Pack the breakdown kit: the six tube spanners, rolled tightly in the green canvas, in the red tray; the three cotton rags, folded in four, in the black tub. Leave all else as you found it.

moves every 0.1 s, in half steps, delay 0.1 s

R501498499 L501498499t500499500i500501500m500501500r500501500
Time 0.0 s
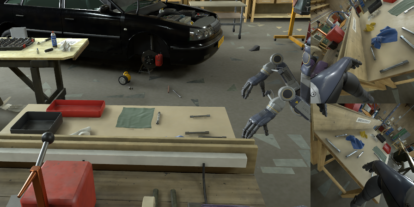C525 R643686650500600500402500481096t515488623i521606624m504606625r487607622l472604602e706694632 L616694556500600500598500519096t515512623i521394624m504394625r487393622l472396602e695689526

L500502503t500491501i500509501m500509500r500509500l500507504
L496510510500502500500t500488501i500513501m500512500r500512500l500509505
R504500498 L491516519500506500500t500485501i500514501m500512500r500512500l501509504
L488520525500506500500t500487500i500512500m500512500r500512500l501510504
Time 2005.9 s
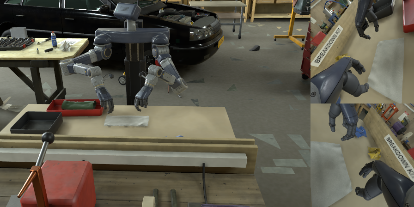C525 R428711662495600501567504426036t515521624i524572625m506572626r490540566l479539559e356667733 L477711669504600501576496565035t515479624i523428626m506428625r490459566l479461559e540702731

R527506506493466499500 L472508539493534502500
R526506505493466499500 L472508537493534502500
R527508506494466500500 L470508535496534502500
R533512506494468500500 L469510534496532502500
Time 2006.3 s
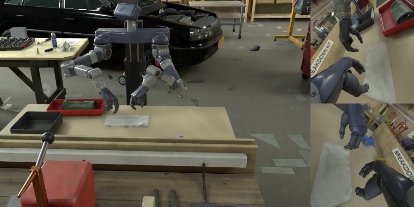C525 R434713663496600495584501446036t515521624i524572625m506572626r490540566l479539559e359670731 L471713676503600495590499543035t515479624i523428626m506428625r490459566l479461559e539705732

R538512506496468499500 L466512531496530502500e494502500
R540514507497468500500 L466514528497530500500
R541516508496468502500 L464518527496528499500
R543518507496468502500 L464518527496528499500
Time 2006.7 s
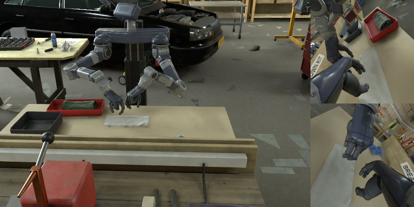C525 R443716663497600491595500469036t515521624i524572625m506572626r490540566l479539559e365674728 L463716683502600491598500521035t515479624i523428626m506428625r490459566l479461559e537705732

R541518505496468502500 L466518525497528500500
R536522506497468500500e536508482 L468524522497528500500
R530530506497472500500e533510485 L475530518497524500500
R520536505499484501500e524514492 L482536513499514499500
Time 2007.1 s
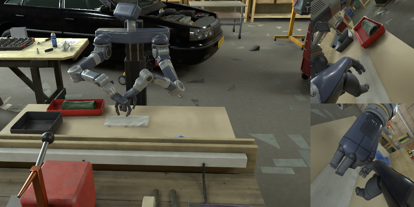C525 R451721664499599489600500492036t515521624i524572625m506572626r490540566l479539559e373676724 L456721687500599488600500500035t515479624i523428626m506428625r490459566l479461559e534707732

R512540505 L489540509
R504540504499500501500 L496540504499500499500
R502540504 L499538501
R501530501499500501500 L500530500
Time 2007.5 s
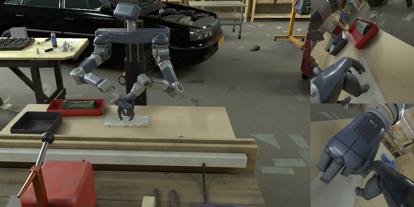C525 R453730665499599488600501497036t515521624i524572625m506572626r490540566l479539559e375680724 L454730688501599488600499496035t515479624i523428626m506428625r490459566l479461559e533710735

R500518503 L501518501
R500508503 L501508501
hold
L500498503501500499500
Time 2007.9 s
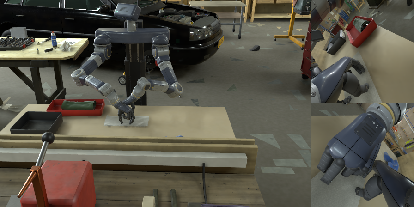C525 R453734665498599488600502497036t515521624i524572625m506572626r490540566l479539559e375681725 L454733688501599488600499496035t515479624i523428626m506428625r490459566l479461559e533711737

hold
hold
hold
L500500500
R499500501 L500504500
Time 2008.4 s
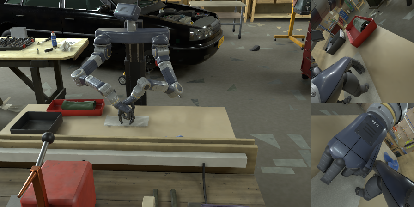C525 R453734665498599488600502497036t515521624i524572625m506572626r490540566l479539559e375681725 L454733688501599488600498496035t515479624i523428626m506428625r490459566l479461559e533711736

R500502500 L499504501
R501504501 L500504503
R500504503 L501506501i501499500
R499504501 L501506501
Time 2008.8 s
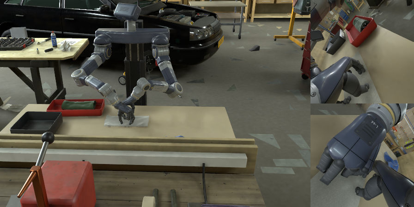C525 R453734665498599487600501497036t515521624i524572625m506572626r490540566l479539559e376682725 L454734688501599488600499496035t515479624i523429625m506428625r490459566l479461559e533711737

Li501498500
hold
R499506501
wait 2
Rt500502500i500500501m500498500 Lt500498500i500499501m500501500
R499504501t500505500i500496500m500495500 Lt500495500i500503500m500505500
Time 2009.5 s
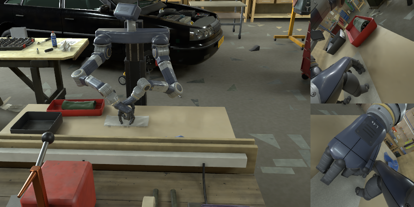C525 R453734665499599487600501497035t515521624i524572625m506572625r490540566l479539559e376682725 L454734688500599488600499496035t515478624i524429625m506428625r490459566l479461559e533711737

Rm500495500
Rt500505500i500495500m500495500 Lt500496500i500504500m500505500
Rt500504500i500496500m500495500 L501504501t500496500m500505500
Rt500504500i500496500m500495500 Lt500496500i500503500m500505500
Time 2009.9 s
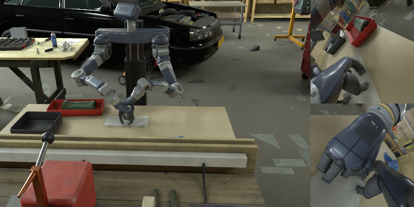C525 R454734665499599487600501497024t515527624i523567625m506566626r490540566l479539559e376682725 L454734688500599488600499496024t515473624i523432625m506434625r490459566l479461559e533711737

Rt500504500i500495500m500494500 Lt500496500i500504500m500505500
Rt500504500m500494500 Lt500496500m500505500
R499506501t500504500i500495500m500494500 Lt500496500i500503500m500505500
Rt500505500i500495500m500494500 Lt500496500i500503500m500505500
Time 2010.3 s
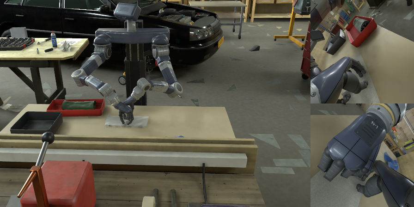C525 R454734665499599487600501497014t515531625i523563625m506558626r490540566l479539559e376682725 L454734688500599488600499496015t515468624i523435625m506441625r490459566l479461559e533711737

Rt500505500i500495500m500494500 Lt500496500i500503500m500505500
R496506502t500505500i500495500m500494500 Lt500496500i500503500m500505500
Rt500506500i500495500m500493499 Lt500496500i500503500m500505500
R496504502t500506500i500494500m500493499 L501506501t500496500i500503501m500505500
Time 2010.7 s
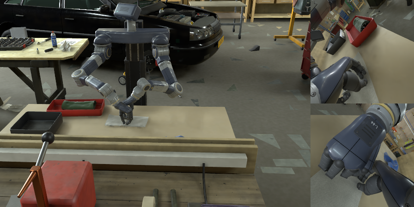C525 R454734665499599487600501497005t515535625i523557626m507553627r490540566l479539559e376682725 L454734688501599488600499496006t515464624i523438625m506447625r490459566l479461559e533711737

Rt500508500i500494500 Lt500495500i500503501m500505500
Rt500509499i500493499 Lt500495500i500504500m500505500
R499506501t500504498i500493498m499497498 L503504503t500495500i501505500
Rt501512496i499495498m499492496 Lt500494500i501505500
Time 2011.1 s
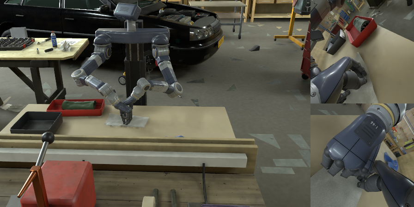C525 R453734664498599487600501497000t515537626i524552626m507552627r490540566l479539559e376682725 L454734688501599488600499496000t515460625i523443625m507451626r490459566l479461559e533711737

Rt502522492i497492497m498488494r500500498l500500498 Lt500493499i500505500
Rt503531488i496489495m498484492r500500497 L501506501i500505500
R497504503t504532487i496488495m498483491r500500497l501500497 Li500506500
Rr500500497 Li500506499
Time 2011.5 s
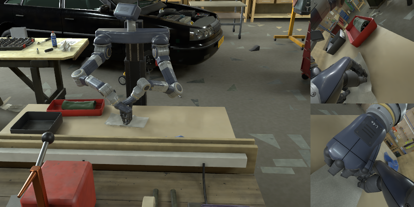C525 R453734665498599487600501497000t514538625i523551626m506551627r490540563l479539557e376682725 L454734688501599488600499496000t515459626i524449626m507451627r490459566l479461559e533711736

Ri498487494r500500497l501501497 L503504503t500490496i499504498m499506496r500500499
Rr500500497 Lt501480492i497507496m498511494r500500497l500500498
Ri497487494r500500497l500500498 L501504501t503472488i496510495m498514492
Ri495489495r500501497l500500498 Lt503472488m499514492r500500497l501500497
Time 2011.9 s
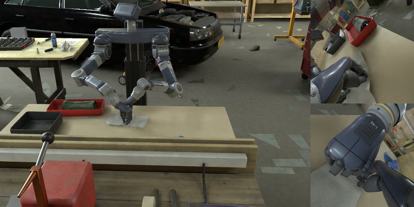C525 R453734664498599487600501497000t515538626i525550625m507551627r490540560l479540554e376682725 L454734688501599488600499496000t514455624i523451624m504453625r490459564l479460558e533711737

Rl500500498 Lr500500497
Rr500501498l500501498 Li497511495r500500497l501499498
L500506503t503476488r500500497l500500498
Rr499501499l500501499 Lr500500497l500500498
Rl500501499 L500504503l500500498
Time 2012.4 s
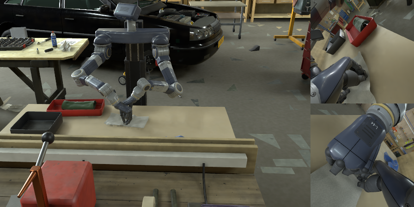C525 R453734665498599487600501497000t515539626i524550625m507551627r490541557l479541552e376682725 L454734688501599488600499496000t515453624i524451625m506453625r490460560l479460554e533711737

Rr500501499 Lr500499497l500499498
Rr500502499 Lt503476489l500499498
hold
Lr500499499l500499499
hold
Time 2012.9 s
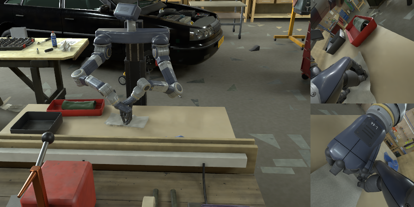C525 R453734665498599487600501497000t515539626i524550625m507551627r490543556l478541551e376682725 L454734688501599488600499496000t515453624i524451625m506453625r490458556l478458551e533711737

Lr500499499
Lr499499499
hold
L500506503
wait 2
Rt503529487i496489495m497484491 Lt503478489i497509496m499511493
Rt502516493i498499498m499495495r500499502l500499501 Lt501491496i499500499m500500497r500501502l500501501
Rt501495498i501513500m499512498r500499504l501498506 Lt500514500i500486501m501482502r500501503l501502505
Rt500483499i501520500m500520498r500498509l501498505 Lt500525500i500479501m501478501r500501506l501503506
Rt500479500i500520500m499521499l500499503 Lt500525501i501480501m500483500r500501505l501501506
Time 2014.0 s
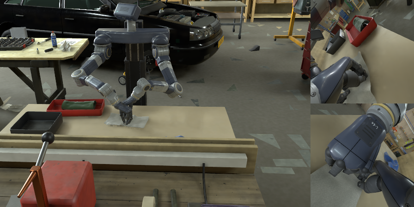C525 R453734665498599487600502497003t515538624i524556624m507557625r490542559l479540554e376682725 L454734688501599488600499496000t515458624i523447624m506444626r490459559l478460554e533711737

Rt500481500i499519500m499512500l500500502 Lt500519500i500478500m500485499
Rt500488499i499515500m499504500r500500502 Lt500509500i499481500m500490499r500500502l500500502
Rt500496500i499511501 Lt500502500i499484500m500496500r500500502
Rt500502501i499509501l500500503 Li500488501r500500502l500500501
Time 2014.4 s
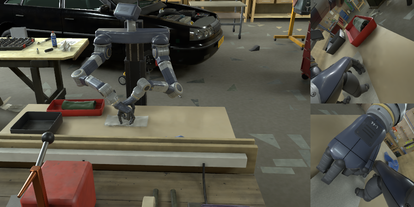C525 R453734665498599487600501497044t515516624i523576624m506574625r490541566l478539557e376682725 L454734688501599488600499496038t515480624i523426623m506426625r490459564l479461559e533712737

Rt500511500i500500501m500498500l500500502 Li501490502m500500501r500500502
Rt501519497i500492500m500494499r500500497l501500499 Lt500493500i501499502m500501500r500500501
R500504500t502525494i500487499m500490497 L500504503t501487498i501505501m500504499r500500498l501500497
R500504500t502519494i500488498m500491497r500500497l501501497 Lt501480495i501510499m500508497r500500497
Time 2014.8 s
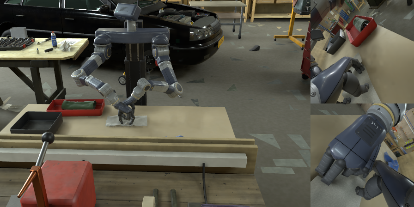C525 R453734665498599487600501497027t516530623i523574625m506570624r490541564l479539558e376682725 L454734688500599488600499496036t515475624i522422625m506426625r490459565l478461559e533712737

Rt500507498i500494499m500495499r500500497l501500498 Li500510499m500507498r500500497
Rt499496502i501499500m500500501l500500498 Lt499513502i501501500m500497501r500500502l500500502
Rt499492504i501502501m500502502r500500497l500500498 Li501497501r500500502l500500502
R499502501t499492503r500500497l500500498 Li501496502m500495502r500500502
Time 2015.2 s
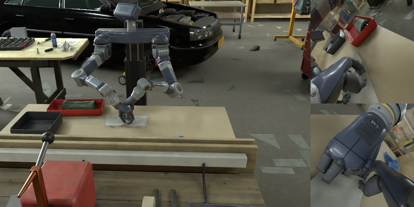C525 R453734664498599488600501497010t516540620i523566623m506564623r490541561l479540555e376682725 L454734688500599488600499496023t515469622i523430624m506430624r490460564l479461558e533712737

R499504501t499495502i500502501m500501501l500501498 Li501496502r500500502l500500501
Rt500496502r500501499l500501499 Li501496502
Rt500497501r500501501l500500501 Li501495501r500500501
Rr500500502l500500502 L500504503
Rr500500503l500499503 Li502494501
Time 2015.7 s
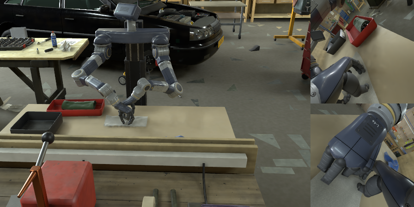C525 R453734664498599487600501497017t515533623i523566624m506565624r490541559l479540554e376682725 L454734688500599488600499496035t515479624i523429625m506427625r490460566l478461559e533711737

Rt500497501m500501501
Ri501503502r500500502l501499502
Rr500500502 L500504503i501495501
R499504501i501503501l500500502 L500502503
hold
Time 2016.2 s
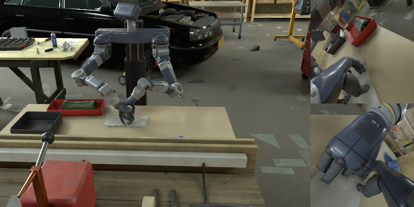C525 R453734664498599487600501497019t515531624i523565625m506566625r490541564l479539558e376682725 L454734688501599488600499496037t515479624i524426626m506427625r490460566l478461559e533711737

R500504503m500499500l500500501 L499504501i500496500
Rr500499501 Li500497500
hold
L500502503499500499500
Li500498500
hold
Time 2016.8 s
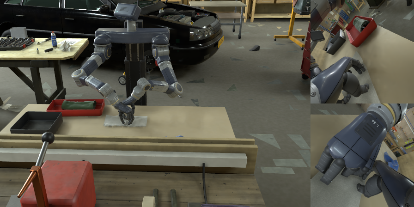C525 R454734664498599487600501497019t515531624i523566624m506565625r490540565l479539558e376682725 L454734688501599488600499496037t515479624i524426626m506427625r490460566l478461559e533712737

hold
R497492503501500501500 L499492501i500499500
R497480503503500500500 L499480501503500500500
R499468501504500498500 L500468500504500501500i500501500
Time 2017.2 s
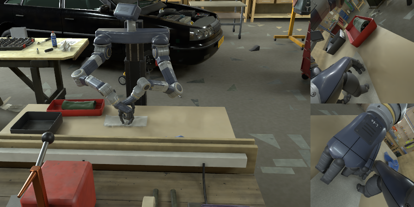C525 R453733664498599489600501497021t515531624i524568625m506565625r490540565l479539558e376681724 L454732688501599489600499496038t515479624i524425626m506427625r490460566l478461559e533711736

R496460502504502498500t500490500i500505500m500508500r500500502l500500501 L503462500504498501500i500502500
R490458502504506498500 L508462500504496501500
R483462504504510498500l500500501 L515464498504492501500
R475468504506516500500e479482505 L525468493504486501500
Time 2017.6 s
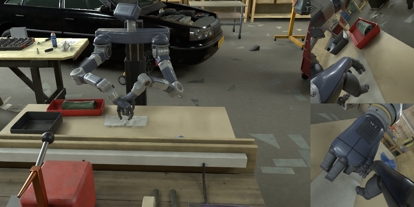C525 R451724665499600492600500493036t515522624i524573625m506572625r491540566l479539559e374678724 L456724688500600492600500500037t515479624i524427626m506427625r490460566l478461559e533708733

R468472503506520500500e472482510 L531472490504482501500
R468476503504520498500 L532476489503480500500
R466478504504520498500 L534478490503482500500
R465478503503522500500 L534478490504482501500
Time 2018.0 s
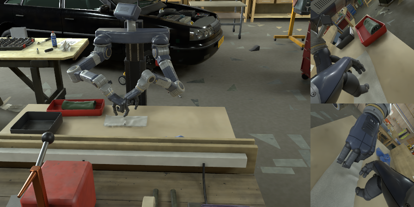C525 R444719665499600496597500478037t515521624i524573625m506573625r490540566l479539559e367675727 L463719685501600495599500513037t515479624i524427626m506427625r490460566l478461559e536707733

R465478503503522500500 L534478490504482501500
R465478503504520498500 L535478489504482498500
R466476504504520498500 L535478489504482498500
R468478503503520500500e478484512 L531478490503482500500
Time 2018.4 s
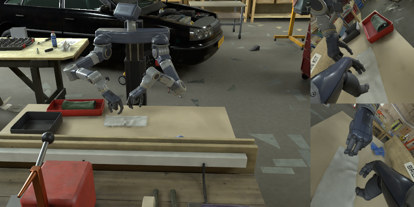C525 R436714665499600499593500462037t515521624i524573625m506573625r491540566l479539559e361674731 L470714683501600498596500527037t515479624i524427626m506427625r490460566l478461559e539706734

R470480503503518500500e479480511 L529482492503484500500
R478486504503512500500e488490508 L522486493503488500500
R487490502503508500500 L514490497501492501500
R493494502500504500500
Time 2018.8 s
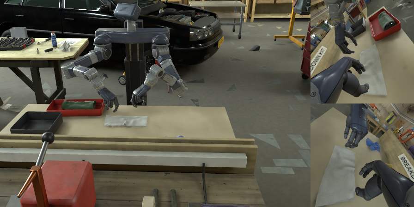C525 R431711666500600501588501453037t515521624i524573625m506573625r491540566l479539559e357671733 L475711681500600500593500536037t515479624i524427626m506427625r490460566l478461559e541705734

hold
R500500503500500500500 L501498501
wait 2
L500500503
hold
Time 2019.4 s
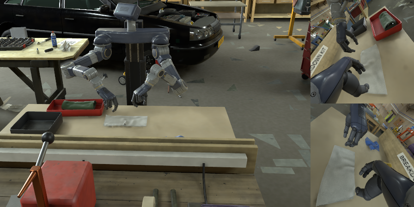C525 R431711666499600501588501452037t515521624i524573625m506573625r491540566l479539559e357671733 L475711681500600500593500536037t515479624i524427626m506427625r490460566l478461559e541705734

hold
R511500502500498500500t500502500i500498500m500498500 L502502504500502500500i500501500
R524502500500494500500t500506499m500497499r500500499 L506504505499506501500t501494499i499504499m500503499r500500499
R534504499499490501500t500502500m500498500 L509506505500510503500t500498500i500502500m500502500r501500500
R540504498500488503500t500506500i500498500m500497500 L509506508499512504500t501493499i500504499m500504499r500500499l500500499
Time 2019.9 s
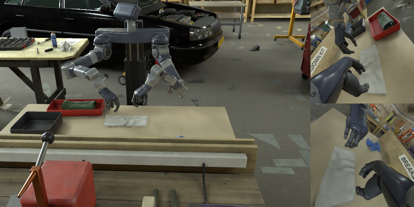C525 R435712665499600501590501456031t515525624i524571625m506570625r491540566l479539559e360671731 L476712681499600500595501532031t515476624i523429625m506429625r490460566l478461559e542705735

R542506498501488501500t500498500i500501500m500501500 L509506508499512504500t500502500i500499500m500499500r500500501l501500500
R542504498500488500500t500498500i500500501m500501500 L509506508499512504500i500499500m500499500
R541504500499488501500e532494478 L510508509500512503500t499503501l500500501
R541504500499488501500i500499500e533494479 L510508509500512503500t500501501e510502507
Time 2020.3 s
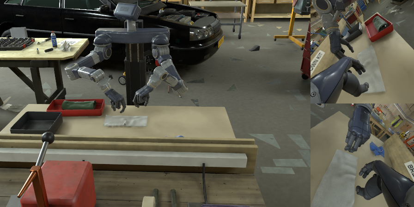C525 R444713665498600501594503465033t515523624i524571626m506571625r491540566l479539559e367671726 L478713683496600500597504524033t515477624i524429625m506429625r490460566l479461560e542707737

R542506498500488500500e536498479 L509508508499512504500
R542506498500488500500 L507508507499512504500
R541506500499488501500 L507510507500512503500
R541506500499488501500 L507510507500512503500
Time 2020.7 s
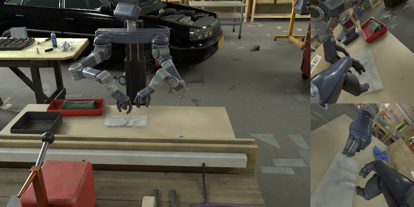C525 R454714664497600501596503474032t515523624i524570625m506571625r491540566l479539559e375671722 L480716684493600499599507514033t515477625i524429625m506429625r490460567l478461560e544708739

R541508500500488500500 L506510505499512504500
R541510500500490500500 L506510505499510504500
R538512500500490500500 L506512505499508501500
R538514500500492500500 L505516507500508500500
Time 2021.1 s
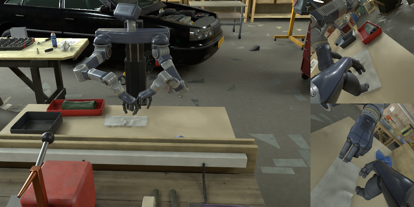C525 R463717663496600501598504482032t515523624i524570625m506571625r491540566l479539559e383671718 L481718685491600499599509507033t515477625i524429625m506429625r490460567l478461560e544709741

R538514500500492500500 L503518506500508500500
R537516501499492501500e539498490 L503516503500508500500
R538516503499492501500e538494491 L503516503500508500500
R537516501499492501500 L502518504500508500500
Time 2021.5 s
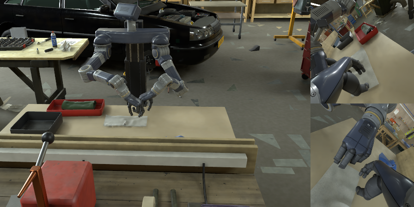C525 R471721663495600500599505488032t515523624i524570625m506571625r491540566l479539559e392671716 L482722685491600500600509500033t515477625i524429625m506429625r490460567l478461560e543710742

R537518501500494500500 L501518501500508500500
R535520500500494500500 L501516501499508501500
R530524500500494500500 L500522503499506501500
R523530502500496500500 L500528503
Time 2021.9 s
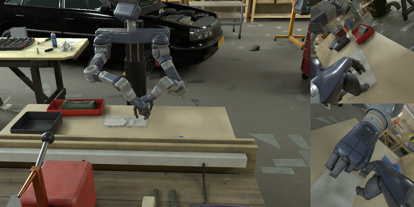C525 R479726662495600501600505493032t515523624i524570625m506571625r491540566l479539559e401673715 L483727685490599500599510495033t515477625i524429625m506429625r490460567l478461560e543711743

R516532504 L500528503500502500500
R507532504 L500526503
R503524503 L499520501
R501516501 L499512501
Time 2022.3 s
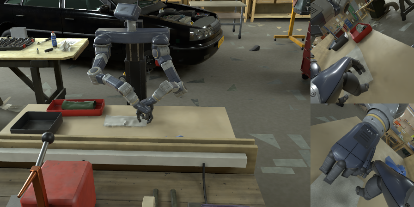C525 R481732663495600501600505494032t515523624i524570625m506571625r491540566l479539559e404676716 L483733685490599501599510494033t515477625i524429625m506429625r490460567l478461560e542713745

R500508503 L499504501
hold
hold
hold
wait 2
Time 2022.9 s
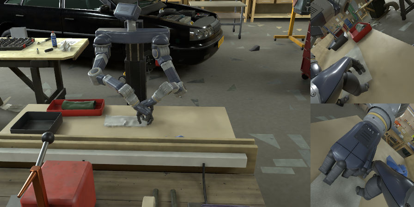C525 R482734663495600501600505494032t515523624i524570625m506571625r491540566l479539559e405677716 L483733685490599500599510494033t515477625i524429625m506429625r490460567l478461560e542713745

R497496503
L496498502
hold
L499500501
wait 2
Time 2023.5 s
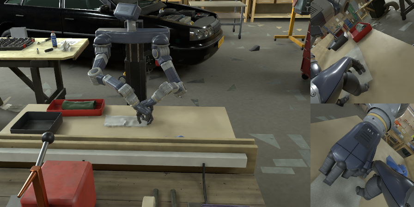C525 R482733663495600501600505494032t515523624i524570625m506571625r491540566l479539559e404676716 L483733685490599500599510494033t515477625i524429625m506429625r490460567l478461560e542713745

R499500501
R497502503 L499502501
R499504504 L497504503
R497504503 L497504503
R499504501
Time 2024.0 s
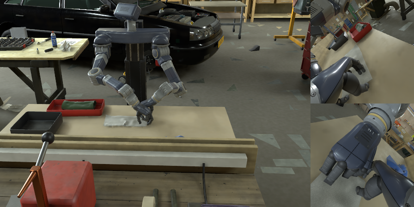C525 R482734663495600501600505494032t515523624i524570625m506571625r491540566l479539559e404677716 L483734685490599500599510494033t515478625i524429625m506429625r490460567l478461560e541713745

hold
R499502501
Ri500501500
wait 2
R496502502t500504500i500496500m500496500 Lt500494500i500507501m500508501
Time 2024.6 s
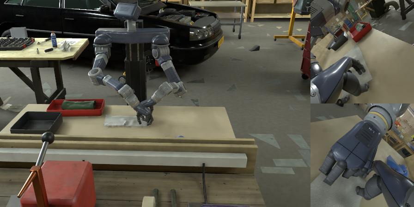C525 R482734663495600501600505494032t515523624i524570625m506571625r491540566l479539559e405677716 L483734685490600500599510494033t515477625i524429625m506429625r490460567l478461560e541713745

R493502502 L494502503i500509500m500509500
R490502502m500496500 L492502503i500505500m500505500
R489502503t500503500i500496500m500496500 L489502503t500495500i500504500m500503500
R489502503i500496500m500496500 L489502503t500496499i500502499m500502499r500500499
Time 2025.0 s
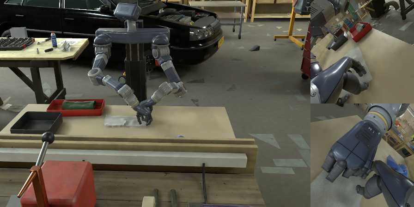C525 R480734663495600501600505494024t515527624i524566625m506566625r491540566l479539559e403677717 L482734685490600500599510494020t515472625i524436626m506436625r490460567l478461560e541713745

R490502505t500503500i500496500m500496500 L489502503t501487496i499508498m500507497r500500497l501500498
R492502503t500503500 Lt502478492i498511496m499511495l501500497
R494504503t500499500i499500500m500500501 L496500502r500500497
Rt501508498i499496499m500496498l500500499 L499502501t501491497m500505499r500500497l501500497
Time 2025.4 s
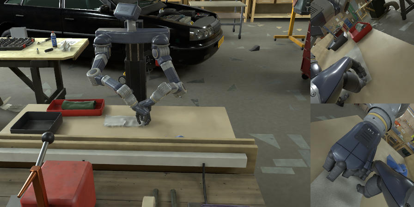C525 R479735663495600501600505494017t515530624i524563625m506562625r491540566l479539559e402678717 L480734685490600500599510494000t516455619i522446623m505447621r490460564l479461557e541713745

Rt502517494i499491497m500491496r500500497l501500497 Lt499513505i501493502m501492504r500500502l500500502
R499498501500500500500t502523492i499488496m499489495 Li501493503m501491504r500500502l500500502
Rr500500497l501501497 L499498501l500500503
Rm499493497r500500497l501500498 Lt499509503r500500502
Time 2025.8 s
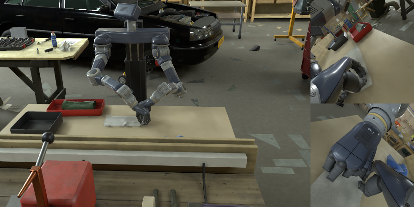C525 R479734663495600501600505494003t516540621i523558624m506558623r491540563l479539556e402678717 L480734685490599500599510494008t515463623i523439626m506439625r490460565l479461559e541713745

Ri498491498m500492497l500500498 Lt500509502l500500501
Rt501515494i498491497r499500497l500500498 Lt500509502
Ri498490497m500491497r499500497l500500498 Lt500509502
Rt501510497i499493498m500493498l500501498
